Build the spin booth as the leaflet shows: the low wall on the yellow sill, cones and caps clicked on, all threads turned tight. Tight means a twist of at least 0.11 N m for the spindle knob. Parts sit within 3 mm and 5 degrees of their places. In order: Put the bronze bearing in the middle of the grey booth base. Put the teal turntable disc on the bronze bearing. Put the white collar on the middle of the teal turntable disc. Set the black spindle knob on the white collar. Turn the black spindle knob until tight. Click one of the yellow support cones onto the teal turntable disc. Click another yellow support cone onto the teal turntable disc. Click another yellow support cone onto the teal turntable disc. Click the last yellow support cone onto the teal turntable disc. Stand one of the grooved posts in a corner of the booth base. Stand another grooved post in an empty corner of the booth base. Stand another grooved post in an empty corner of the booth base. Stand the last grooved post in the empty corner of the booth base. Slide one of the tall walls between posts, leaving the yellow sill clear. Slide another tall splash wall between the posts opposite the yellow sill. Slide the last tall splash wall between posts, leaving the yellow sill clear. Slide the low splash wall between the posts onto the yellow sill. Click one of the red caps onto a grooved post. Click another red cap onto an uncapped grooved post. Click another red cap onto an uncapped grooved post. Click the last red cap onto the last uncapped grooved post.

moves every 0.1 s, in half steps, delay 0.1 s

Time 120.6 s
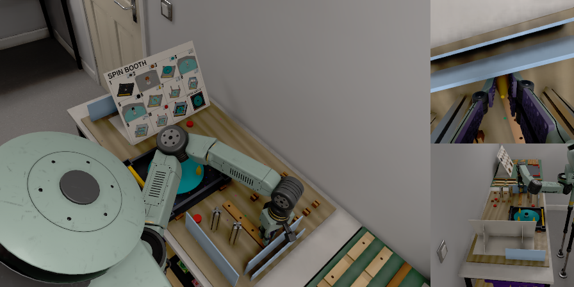C548 R563736372500600500411500455018e484685415

R500440500
R499446503
R490466511500498500500
R477488526
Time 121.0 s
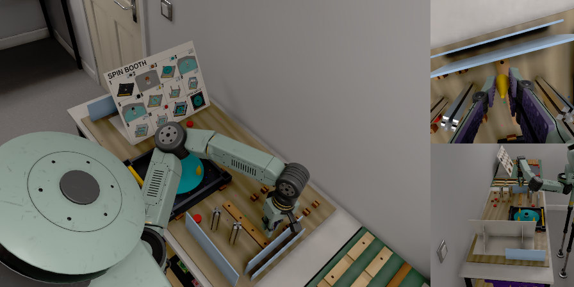C548 R563722372500600500411500455018e484679413

R458502547500496500500
R443508565500496500500
R435512575500494500500
R430512579501494502500
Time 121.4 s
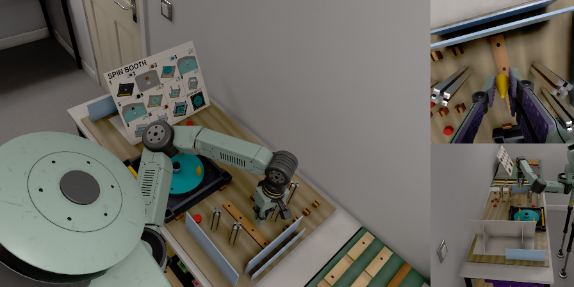C548 R555722382501600500412500453018e473681415

R425512577501494502500e409522497
R423512574501494502500e402498482
R417512565501494502500e401494474
R412512557e402506472
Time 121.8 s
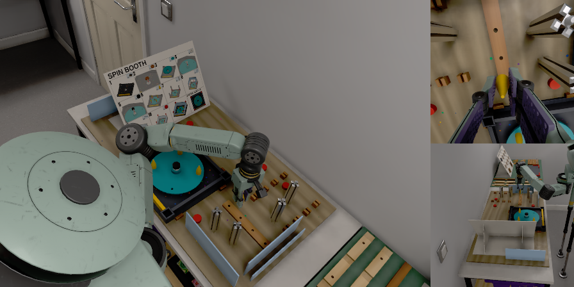C548 R539724398500600500414500449018e452685414

R406512549500496500500e401498459
R402512540501494502500e402496452
R397512529501494502500e404512451
R393512521500494500500e405508439
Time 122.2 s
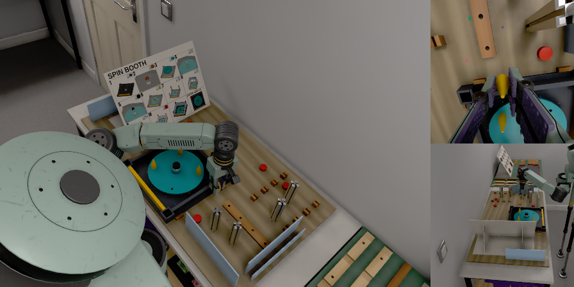C548 R519727409500600500416500446018e431685406

R394512517498494501500e408496427
R398512513499494503500e418504429
R407510509501494502500e430508433
R421508509e444494433
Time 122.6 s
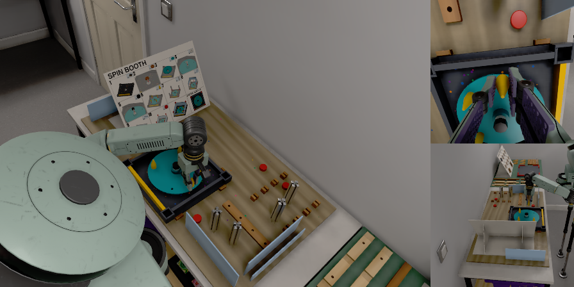C548 R497730413500600500418500442018e411687392

R442506506498498501500e464488448
R462504504498498501500
R484502503
hold
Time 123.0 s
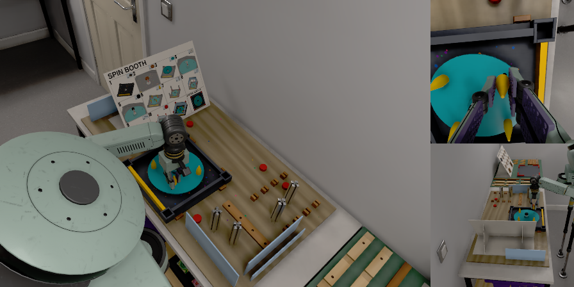C548 R484731415501600500420500440018e401687381

R498500501
hold
hold
hold
R500514500
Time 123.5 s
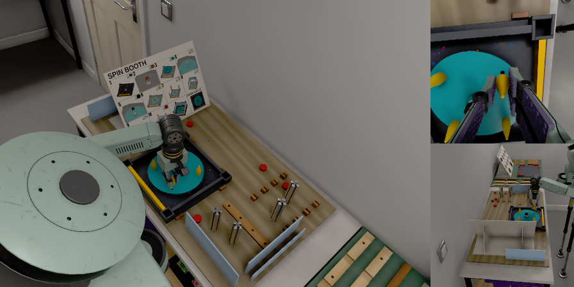C548 R483731415500600500420500440018e401687380

R499528503
R497534503
R499528503
R498522501
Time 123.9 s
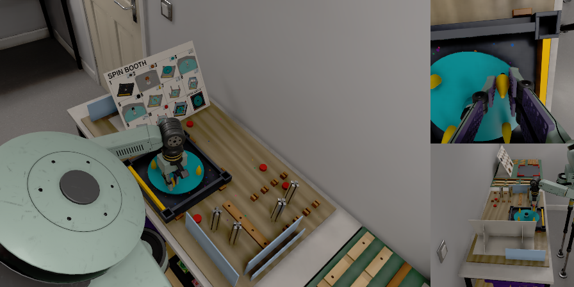C548 R482736416500600499420500440018e400689381

R498516501
R500514500
R500512500
R500512500506500499500
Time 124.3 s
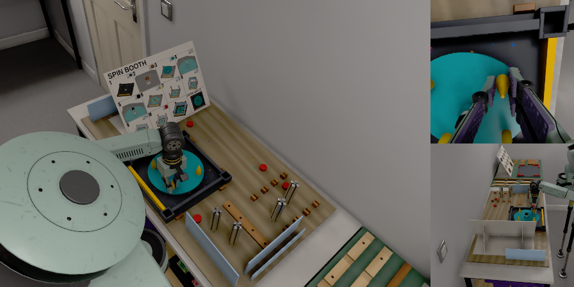C548 R482740416500600500420500440018e400691381

R499510498511500500500
R501512497511500500500
R500518500
R500520500503500501500
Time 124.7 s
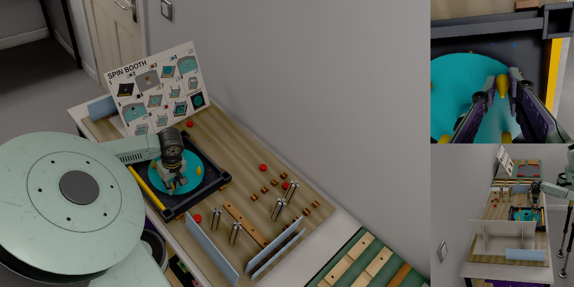C548 R482742415501600506420504440018e398692379

R500520500
hold
R501512502497500499500
R501504502494500501500
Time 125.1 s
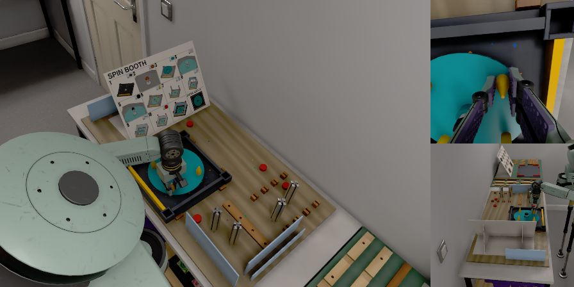C548 R482742415500600508420505441018e398692379

R501494502492500501500
R501486502491500500500
R501482502491500500500
R501486502
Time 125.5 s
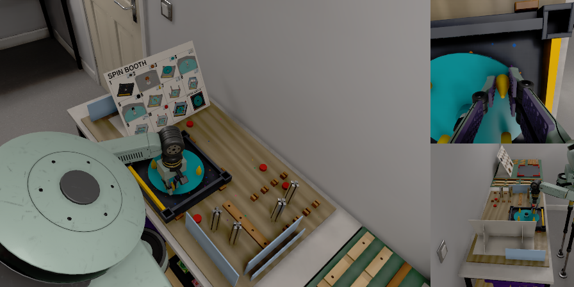C548 R482741416500600502420501440018e399692380

hold
hold
R501502502502498499500
R503508501
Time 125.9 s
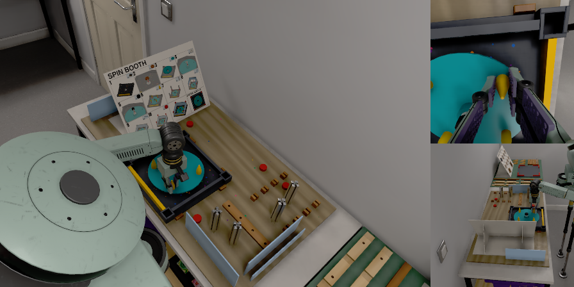C548 R482739416500600499420500440018e400691381

R501508502502498499500
R501506502500498500516
hold
hold
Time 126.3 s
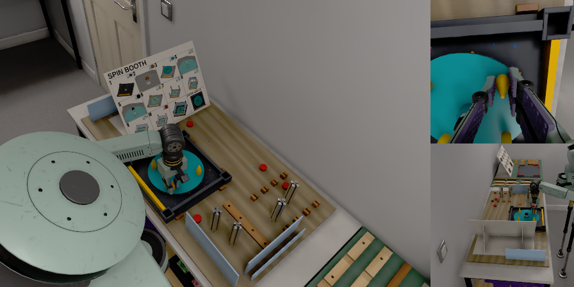C548 R483741416500600501421500439019e400692381

hold
hold
hold
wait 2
R500480500
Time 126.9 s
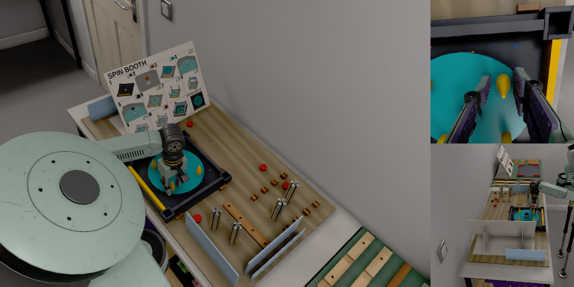C548 R483741416500600500421500439034e400692381

R500458500
R500444500
R502442499
R514454496498502501500
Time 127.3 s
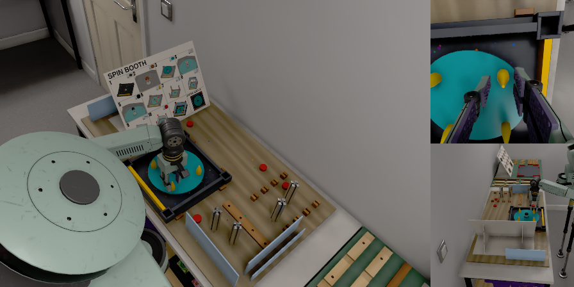C548 R483733416500600500421500439034e401688380

R530470493498506501507
R557480490500512500500e539472533
R580480484500516500500
R598478478500518500500
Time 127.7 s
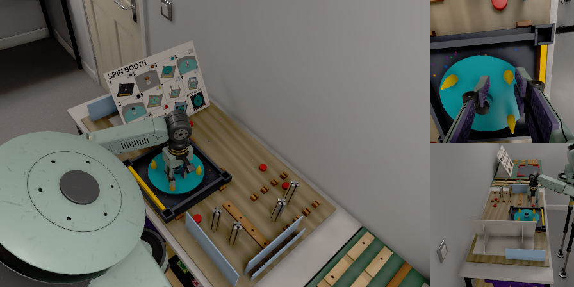C548 R489726414500600500418500443040e406683384

R606478477500518500500
R608478478500520500500e588484566
R604478478499520498500e594502568
R608476476501520497500e599496559
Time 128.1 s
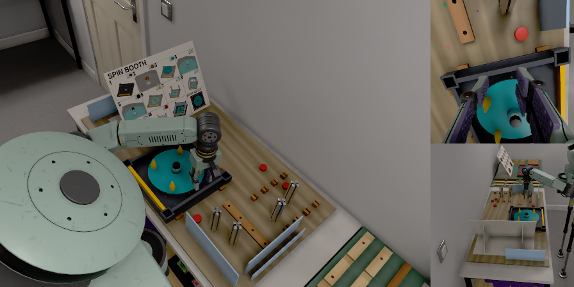C548 R511721410499600500411499454041e423676397

R608476478501520497500e602480542
R606478477500520500500
R606478477500520500500
R607476479501520497500
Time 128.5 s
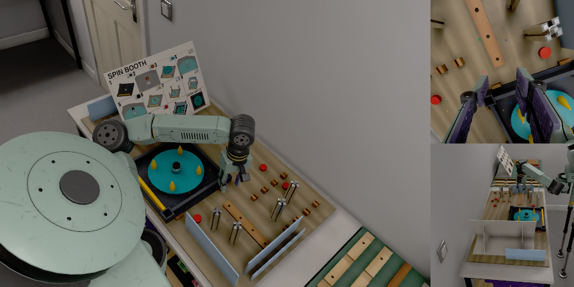C548 R534716404499600500405499468041e446673407

R607476479501520497500
R607476479501520497500e615510517
R604478478501520497500e614516510
R592488481499518498500
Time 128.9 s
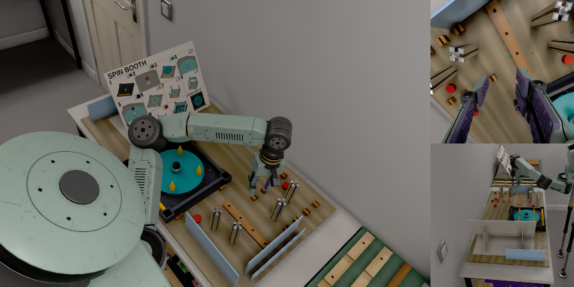C548 R557710399499600500401499483041e470671410

R579498485502514499500
R551510491502510499500
R527520497501506497500
R510516502
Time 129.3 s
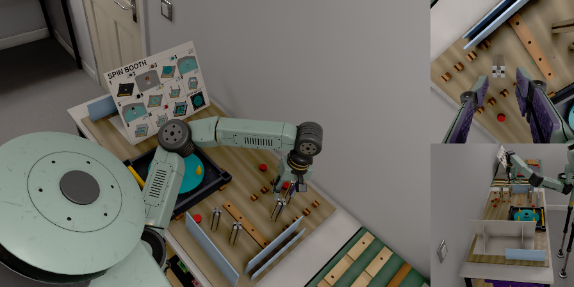C548 R573709395499600500400499494041e488673409

hold
hold
hold
hold
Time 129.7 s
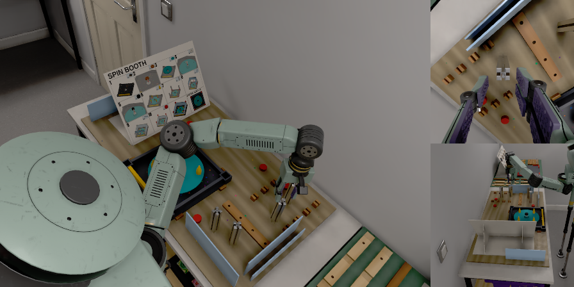C548 R575711395500600500400500495041e488674410

hold
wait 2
R498520501
R496542502
R498560501
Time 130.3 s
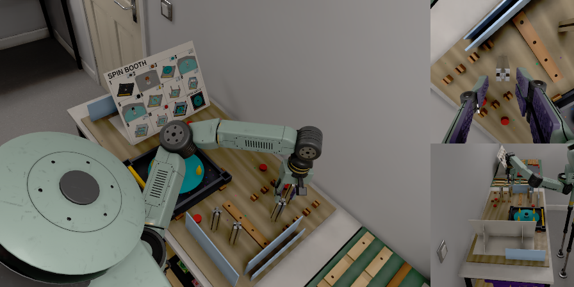C548 R574714395500600500400500495041e488674410

R500562500500502500500
R500552500
R500536500
R498518501
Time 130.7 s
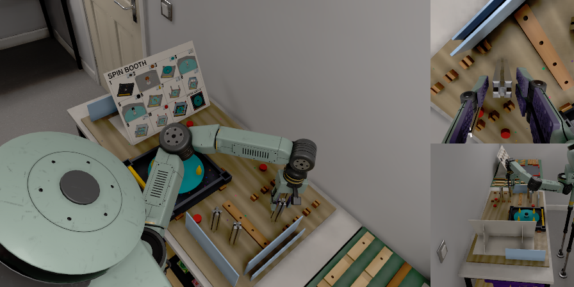C548 R574726395500600500400500496041e487680413

hold
R500500500
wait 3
R500500500500500500471
hold
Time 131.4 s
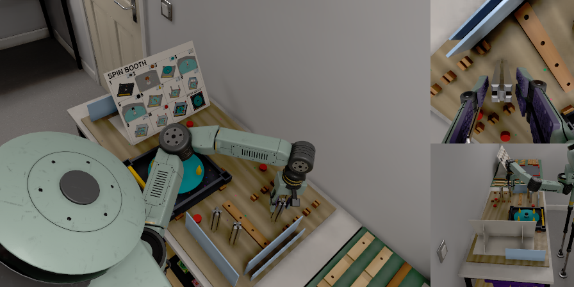C548 R574727395500600500400500495041e487681413

hold
hold
hold
hold
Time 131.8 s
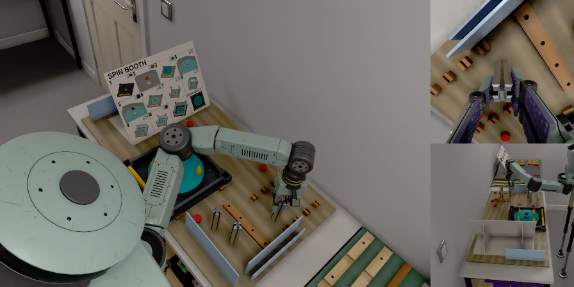C548 R574727395500600500400500495024e487681413

hold
hold
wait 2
R500486500
R498470501
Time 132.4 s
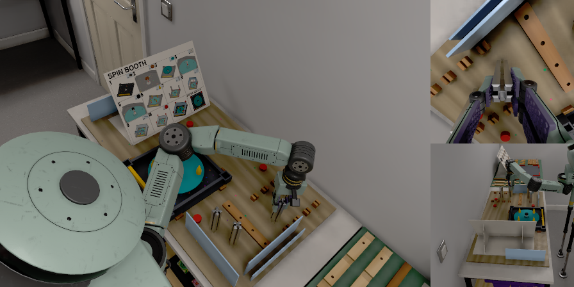C548 R574727395500600500400500495023e487681413

R492452506500494500500
R481446517500488500500
R461450535500480500500
R440466551500474500500
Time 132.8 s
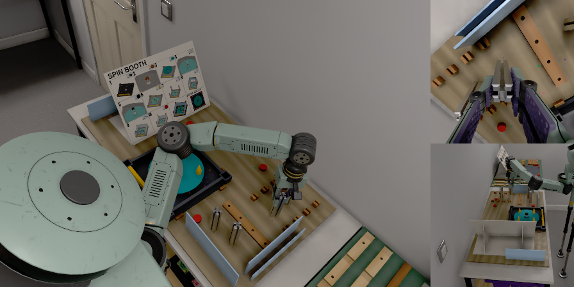C548 R572719397500600500400500491023e485677412

R427482561500470500500
R419494569501466502500
R420500571499464503500
R420504571498464501500
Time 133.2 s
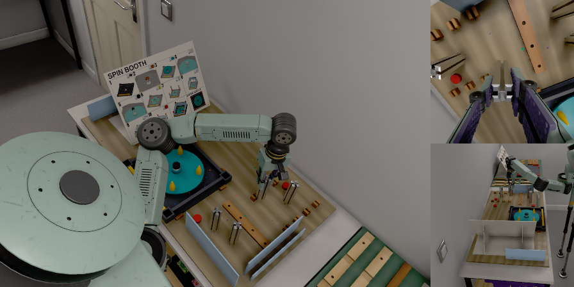C548 R558714410500600500405501470023e470675412

R421504568500466500500
R422504566501468502500
R428502560501470502500
R441502550501474502500
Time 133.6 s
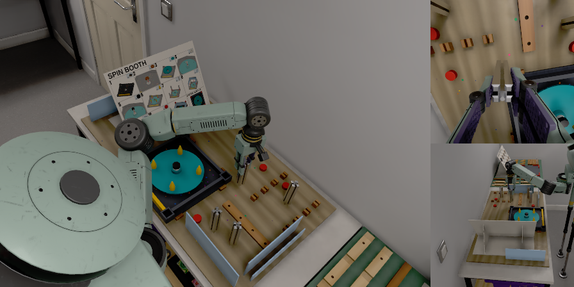C548 R541715425500600500416500446023e454677411

R457502537501482502500e469496490
R472502526500488500500e479496492
R488500512
hold
